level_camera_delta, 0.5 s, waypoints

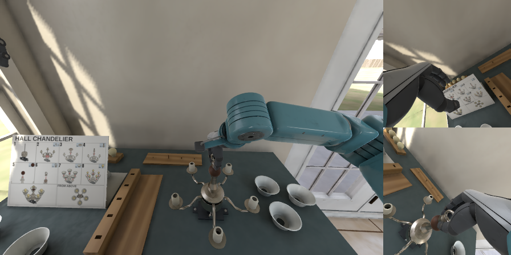R 73 283 310, 2 100 1, -13 -1 99, 16, tips 16 29 124, 21 59 125, 5 61 124. L -406 -2 274, 0 100 0, 18 0 -98, 50, tips 15 -14 125, 21 -79 125, 4 -80 126. Base. Head -11 27. Camera 546, 0 46 89, 100 0 0

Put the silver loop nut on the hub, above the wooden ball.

R501502501501529499486t502517495i499490496m500494498 L501500501500500500501i500500500m500500500 B500500500
